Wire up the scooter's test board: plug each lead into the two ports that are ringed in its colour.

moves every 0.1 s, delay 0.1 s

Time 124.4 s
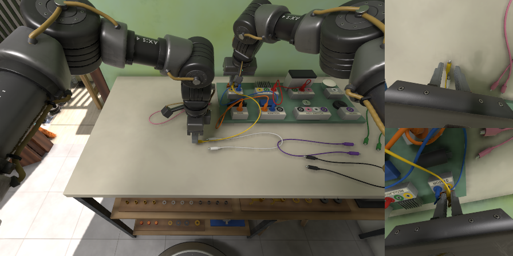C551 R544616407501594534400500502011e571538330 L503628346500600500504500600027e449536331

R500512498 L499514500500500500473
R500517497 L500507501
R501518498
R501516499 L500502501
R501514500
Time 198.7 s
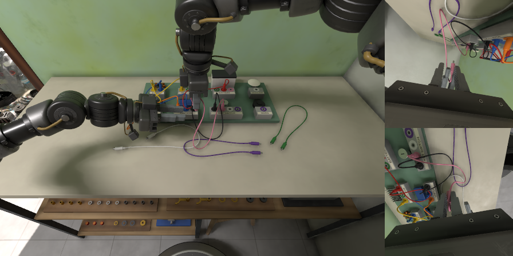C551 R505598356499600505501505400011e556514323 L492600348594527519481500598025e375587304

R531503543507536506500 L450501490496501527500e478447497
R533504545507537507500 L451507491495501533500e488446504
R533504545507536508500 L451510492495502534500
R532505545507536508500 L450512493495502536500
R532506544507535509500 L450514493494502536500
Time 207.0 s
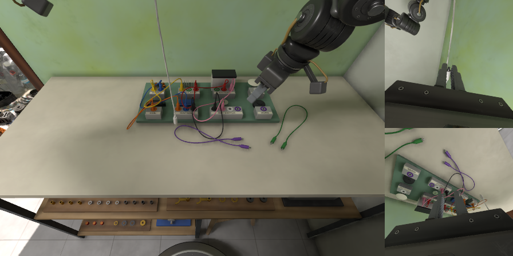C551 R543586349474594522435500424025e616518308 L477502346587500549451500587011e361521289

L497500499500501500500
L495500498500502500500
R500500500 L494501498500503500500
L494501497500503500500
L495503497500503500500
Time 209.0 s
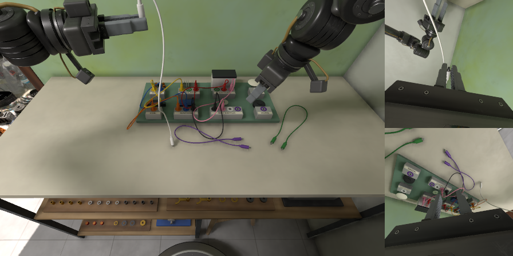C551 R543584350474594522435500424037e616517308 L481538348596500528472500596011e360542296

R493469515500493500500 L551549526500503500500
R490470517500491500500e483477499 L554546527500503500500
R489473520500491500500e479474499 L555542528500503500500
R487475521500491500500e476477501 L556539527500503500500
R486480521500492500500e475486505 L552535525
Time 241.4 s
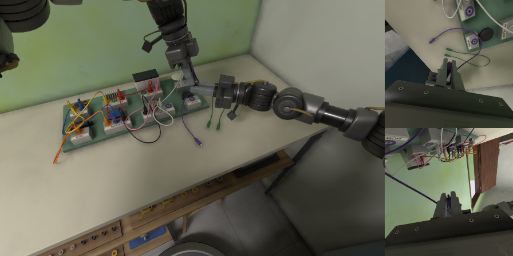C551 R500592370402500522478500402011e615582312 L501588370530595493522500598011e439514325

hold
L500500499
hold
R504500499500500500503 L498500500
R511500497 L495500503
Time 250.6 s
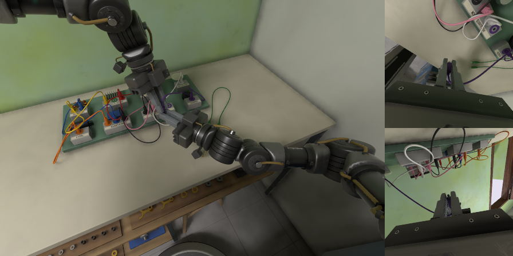C551 R477601351418500558442500418011e598604310 L479597350528594479559501581011e412517323

hold
hold
R500500500500501500514
hold
hold
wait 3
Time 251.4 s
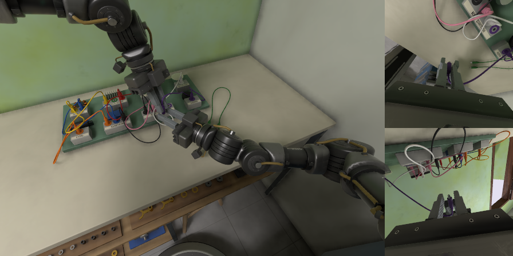C551 R477601351419500559441500419025e598604310 L479597350528594479558501581011e412517323

R503500497 L499500502
R510500493 L496500505
R522500486501500498500 L494500511501497500500
R535500478501499496500 L493501517501491501500
R539501479504498486500 L494501522501484502500
R534503489508497472500e537446510 L495502523501480503500
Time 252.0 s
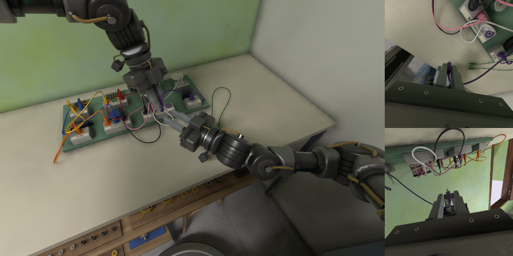C551 R484601346419501558442502419025e605604306 L477598353528594481555500583011e411518323

R526503502511494461500 L497502524501477503500
R521504510512491455500 L498503524501476502500
R521506514512488454500 L498504523501476501500
R521506516511485455500e483392528 L500504522501476500500
R521507517509482456500e473404521 L500504522501476500500
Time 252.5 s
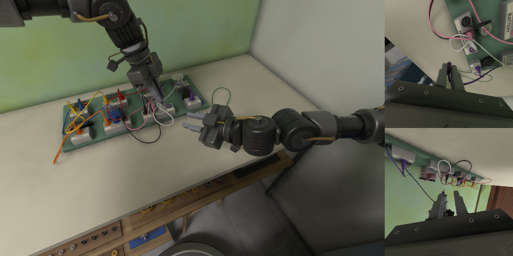C551 R497603345424538553464543417025e615570315 L476599364529595492522501597011e412521325

R520507518507479456500e466416515 L501506522501476499500
R519508518505476458500e463432510 L501507522501476499500
R518507519503473459500 L501509522501476498500
R517508518501471461500 L502511521501477498500
R516509518498469463500 L502513521501478498500
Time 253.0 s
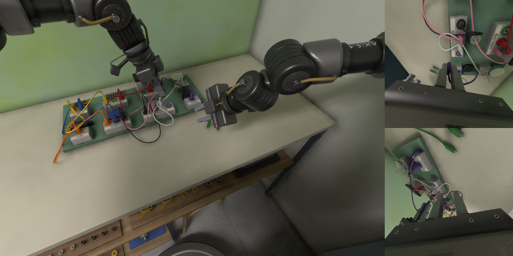C551 R506607354448577536529556422025e601534322 L476602375531595505484500599011e412526326

R515511518496467466500 L502518519501483498500
R515512518493465468500 L502522516501489498500
R513514516491466471500 L501521511500495499500e505511504
R511515514490469475500 L501516506e505507503
R508515511491476482500 L500509502
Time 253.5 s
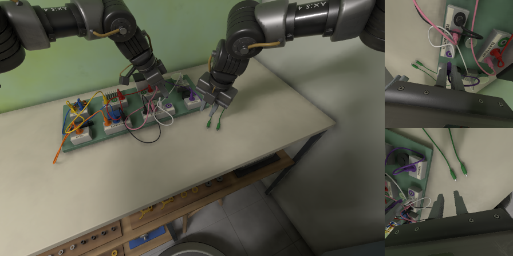C551 R513612362484598511586519452025e575522326 L477610383531594513460500592011e413533329

R506515507494485489500
R504512504
hold
hold
R500500500
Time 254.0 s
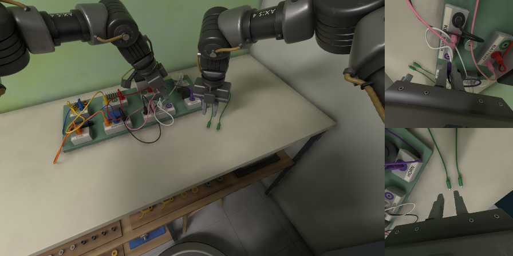C551 R516618365500600500596500472025e560524327 L477613383531594513460500592011e414535329

hold
L500500500
hold
hold
hold
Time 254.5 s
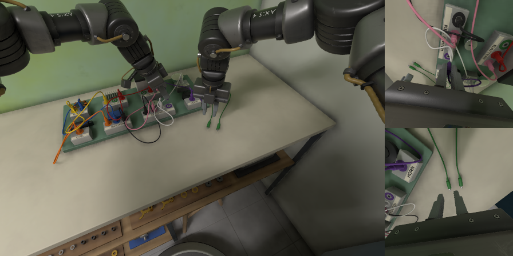C551 R516618365500600500596500472025e560524327 L477613383531594513460500592011e414535329

R500507498 L502505498
R499516496 L503511497
R499527495500501500500 L503513498
R499533495e498519505 L501511500
R499533496 L500508500
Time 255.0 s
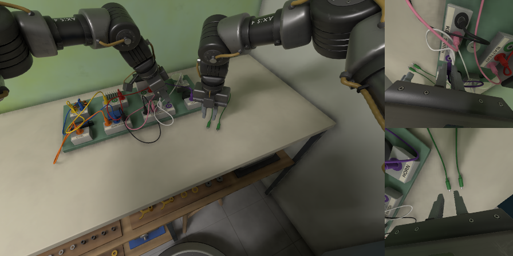C551 R516623364500600500596500471025e560527328 L478616383531594513460500592011e414537330

R499529497 L499509499
R499520498 L499509499
R500513499500500500475 L498511499
R501506500 L498513499
L497517499
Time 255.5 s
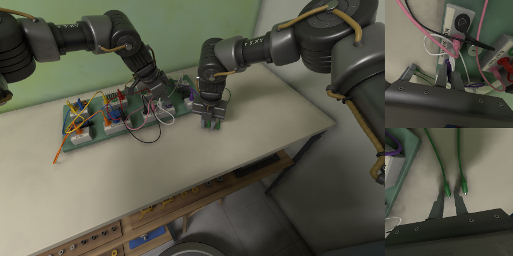C550 R516635363500600500596500471025e559534330 L478619383532594514460500592011e414539330

R500501501 L497516499
L498513499
L499512500
L500512500
L500508500
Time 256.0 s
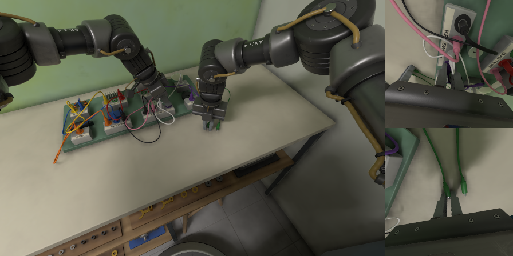C550 R516635363500600500596500471011e559535331 L478621383532593515460499592011e413541331

L499504500
hold
hold
hold
hold
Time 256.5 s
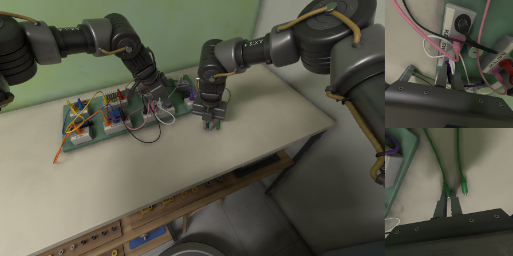C550 R516635363500600500596500471011e559535330 L478621383532594514460500592011e413540330

hold
hold
hold
L501506501
L502509501
L502513502
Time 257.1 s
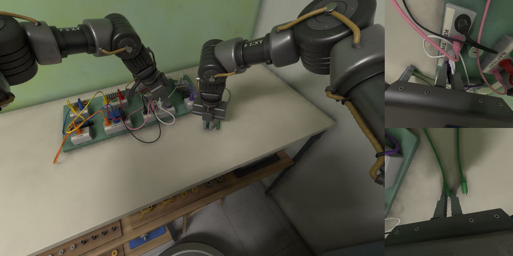C550 R516635363500600500596500471011e559535330 L478621383532594514460500592011e414540331

L502515502
hold
L502515501
L503515502
hold
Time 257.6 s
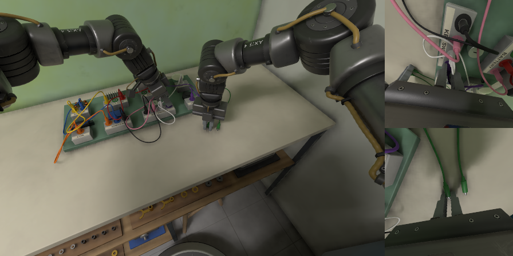C550 R516635364500600500596500471011e559535331 L479621384532594514460500592011e414541331

hold
hold
hold
L503513502
L502510501
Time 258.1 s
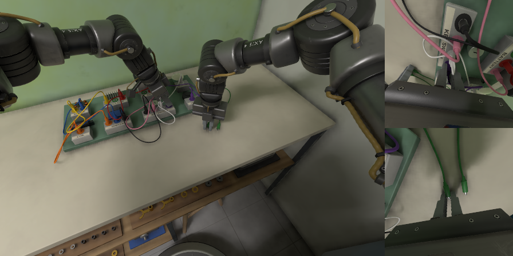C550 R516635364500600500596500471011e559535331 L479621384532594514460500592011e415541332

L500506501
L500505501
hold
hold
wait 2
L501503501
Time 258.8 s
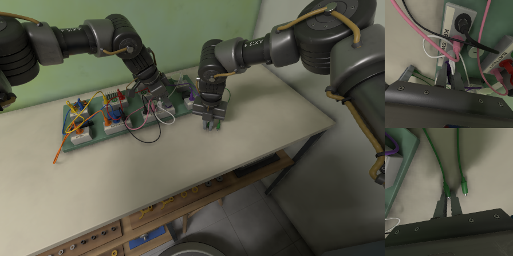C550 R516635363500600500596500471011e559535330 L478621383532594514460500592011e414541331

L500501501500500500510
L500500501500500500507
hold
hold
L500500499500500500482
hold
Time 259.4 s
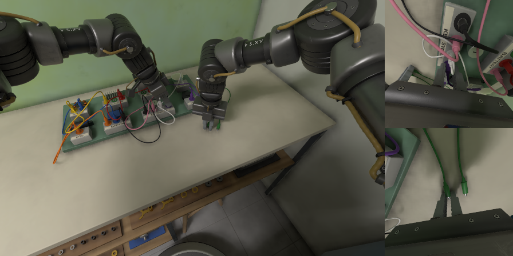C551 R516635363500600500596500471011e559535330 L478621383532594514460500592018e414541330

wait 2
L500501500
L499504500
L498508500
L497512499
L496516499e501505501
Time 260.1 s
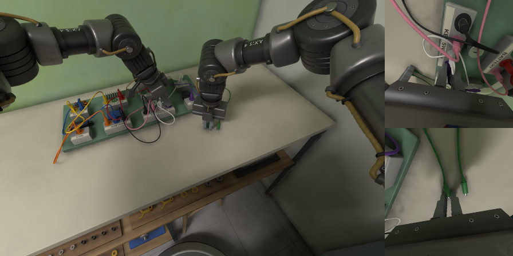C550 R516635363500600500596500471011e559535330 L478621383532594514460500592011e413541331

L497516499
L498516500
L499516500
L501516501
L500512501
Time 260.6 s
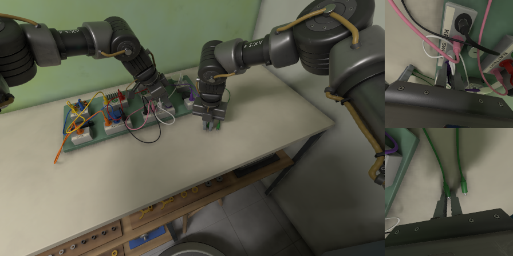C550 R516636363500600500596500471011e559535331 L478622384533593515460499592011e413541331

L499508500
L499507500
hold
hold
L499507500
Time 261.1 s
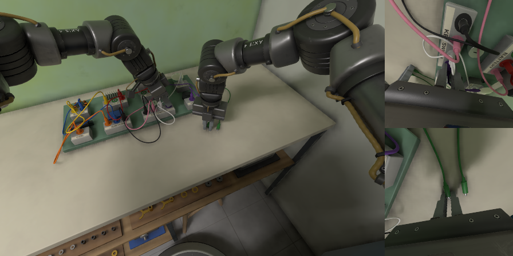C550 R516636363500600500596500471011e559535330 L478621383533593514460500592011e413541331

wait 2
R500492501 L499504500499500502510
R499481501 L499501500499500502507
R496463502502497503500 L499500500
R491451501505493507500 L499499500
R484448501513484515500 L498494499500500500500
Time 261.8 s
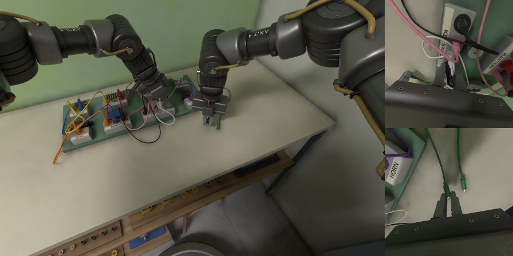C551 R515627363498600501596502473011e560531328 L478622383531594513460500592018e414540330

R479454500520477521500e554473489 L497487497
R475462501527472525500e562485489 L493476496
R472467502531471526500e559499491 L490466495500500500519
R469470503536472525500 L486459493500501500500
R468473503538474523500 L484456491500503500500
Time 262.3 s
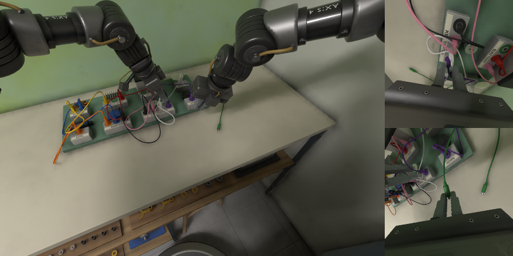C551 R504608364460587529591536518011e582520324 L475612381531594514460500592018e411535329

R467475504542477521500 L484457487500507500500
R468478505543480520500e532555503 L485459485500511500500
R467480506546483518500e523569505 L487461483499514500500
R468482508546487517500e511580506 L488463482499515501500
R470485509544492515500e496582506 L492467482500516500500
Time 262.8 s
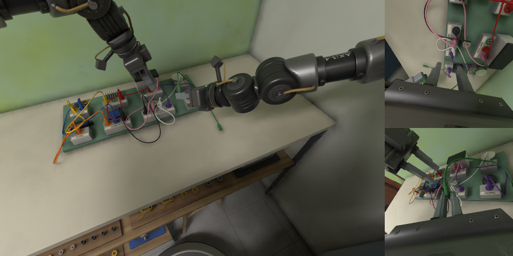C551 R488596366425539553565528571011e599538324 L468592375533594509474500597037e403523323

R474488510539496513500e484572505 L496474484500516500500
R479493509528499509500 L502485489500512500500
R484497508517500505500 L506495494
R491499505 L507500498500502500500
hold
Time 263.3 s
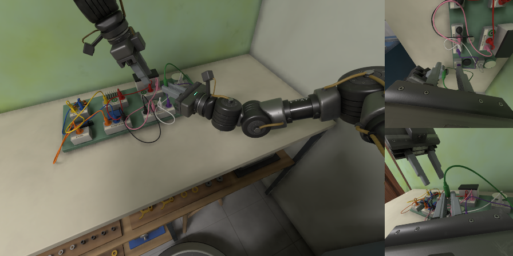C551 R478591371419501558558500581011e594565326 L468584369534594503492500600037e403516319

R499500500
hold
hold
hold
hold
hold
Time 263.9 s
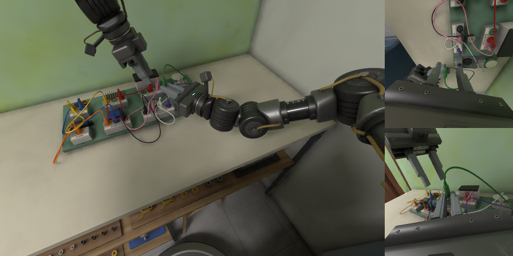C551 R478591371419500558558500581011e593566326 L468584369534594503492500600037e403516320

L504500503500508501492
L508501506500518501500e526492506
L513502507500532502500e543489509
L515504506500541501500e554488509
L517505501500543500500
L517506498499538499500
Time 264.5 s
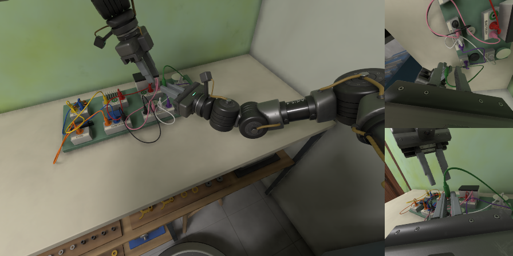C551 R478592371419500558558500581011e593567326 L472585371531595491526500596029e416513322

L515506494500524499500
L512506493500511499496
L507505495
hold
hold
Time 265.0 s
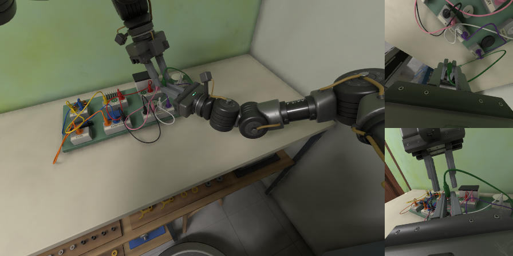C551 R478592371419500558558500581011e593567327 L478587370527594480559500581028e429512324

L501499500500500500475
hold
hold
hold
hold
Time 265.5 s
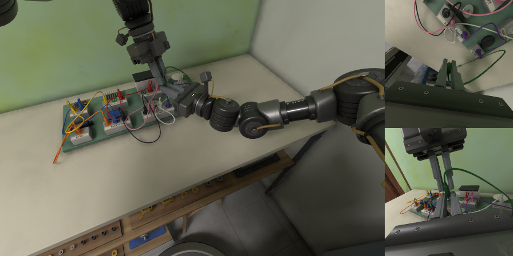C551 R478592371419500558558500581011e593567327 L479587370528594480559500581011e429512324

hold
R500500501500500500513
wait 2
R500500499
R500500499
hold
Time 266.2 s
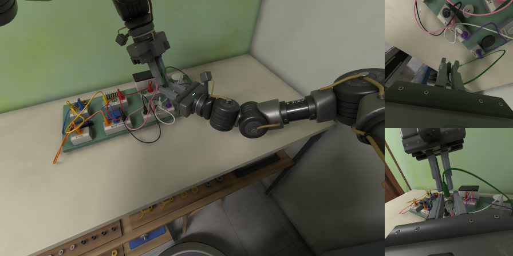C551 R478592371419500558558500581024e593567326 L479587370528594480559500581011e429512324

R503500498500500500503 L496501502500499500500
R509500493 L491502507500498501500
R521500486499500500500 L485503514500490503500
R534501477498500500500 L482505519499477507500
R541503476489501497500e540482486 L480506521499464511500
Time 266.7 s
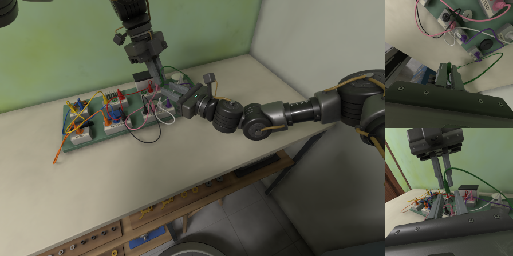C551 R481592368419501558558500581027e596567325 L476588372527594481555501583011e430513324

R539506481476501493500e536451489 L480508522500455512500
R534508489464504489500e524424491 L480508522501452511500
R530512495459507487500e508413492 L480509521502452509500
R530514498458510485500e493413492 L480510520503451508500e491510503
R531516501458513484500e480419493 L482510520504450506500e491505501
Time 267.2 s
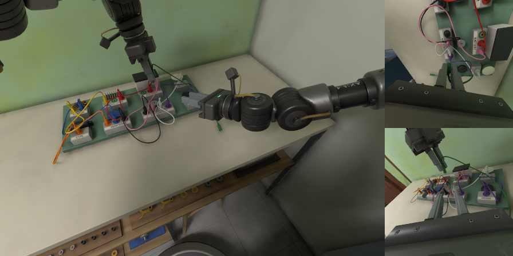C551 R497595361422531555562524574027e610546320 L467592382519598497491505599011e427518326

R531516503460516482500 L483511520505450504500e491506502
R530517503461519481500 L483511520506451502500
R529517503463522480500 L482513520507451501500
R527519503465524479500 L483514521508451499500
R526520504468525478500 L484516521509451497500
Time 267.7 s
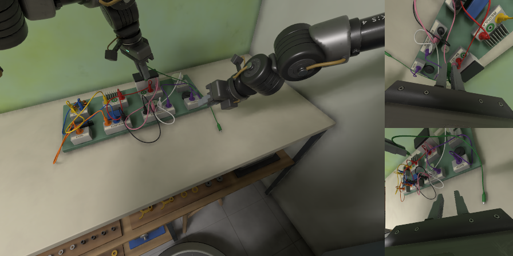C550 R511602361449578536585541533027e598517318 L459597392507599515422496563011e423522328

R526522504470526476500 L484517521511451495500e491513503
R523522504474526476500e443505515 L484521520511457495500e494512502
R519523503478524477500e443515515 L484526518509465495500
R514522501484518482500 L487528515506477496500
R509519501491510489500 L492525510
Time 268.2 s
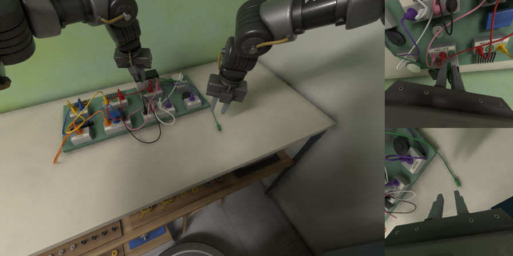C550 R523612363490599507598512482027e575515323 L452606401496595532400498495011e421530330

R504513500497504495500 L496516505
L499507500
R501502499
hold
L500500500
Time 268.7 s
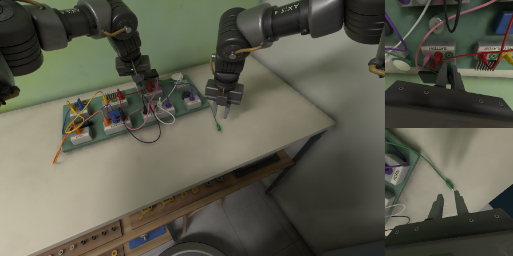C551 R525618363500600500596500473027e567519325 L449613404495594534401500485011e420535331

hold
hold
hold
hold
hold
hold
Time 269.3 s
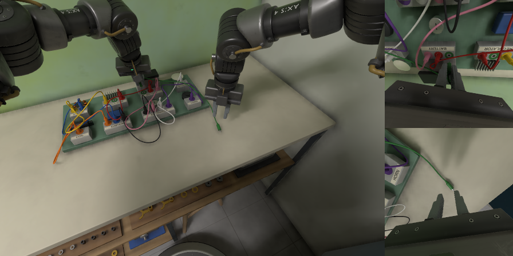C551 R525618363500600500596500473027e567519325 L449613404495594534401500486011e420535331

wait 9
R502505497500491500500e505507503 L502506498
R503511494500481500500e507510504 L504511497
R504522492500469500500e506514505 L504513497
R503529493500465500500e504519506 L503510499
R502534495500472500500e503524507 L501509500
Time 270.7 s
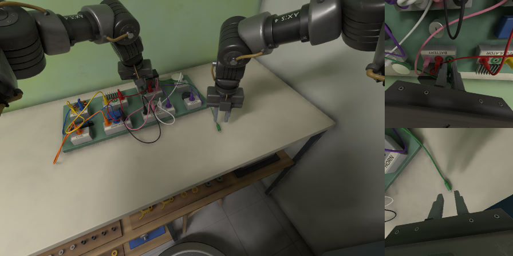C551 R526623361500600500600500499027e569522326 L450617403495594534401500485011e420537331

R501533497500485500500 L500509500
R501526499500495500500 L500510499
R500517500500499500473 L500513497
R500508501 L500515497
L501518496
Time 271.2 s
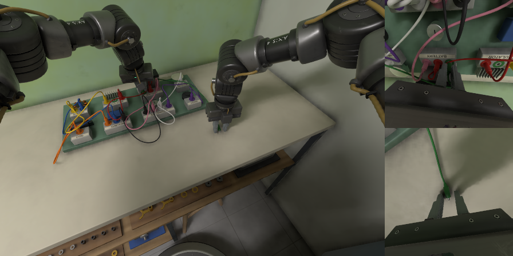C550 R527635360500600500598500519027e569531329 L450620403495594535401500485011e419539331

L501517498
L500516500
L500514503
L500514504
L500513505
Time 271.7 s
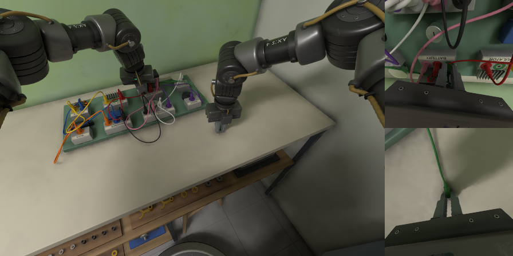C550 R527635360500600500598500518011e569532330 L450621404495593535401500485011e419541332

hold
hold
hold
L500508501
L500504499
hold
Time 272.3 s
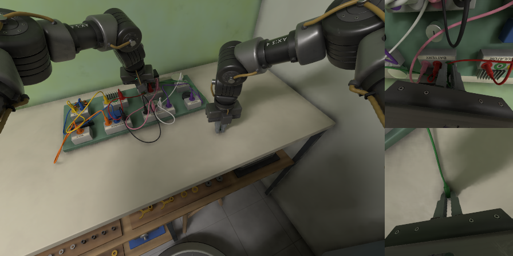C550 R527635360500600500598500518011e569532330 L450621404495594534401500485011e420541333

L501503499
L501503499
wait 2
L501500499
L501497499
L501493499
L501489499
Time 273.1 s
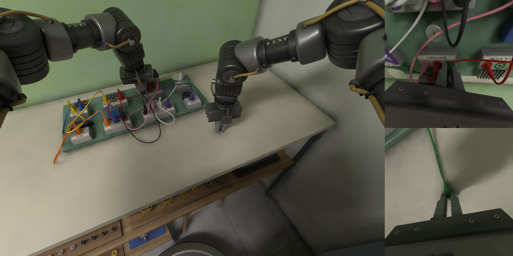C551 R527635360500600500598500518011e570532329 L450621403495594534401500485011e420540331

L501483499
L501478499
L501482498
L500492499
hold
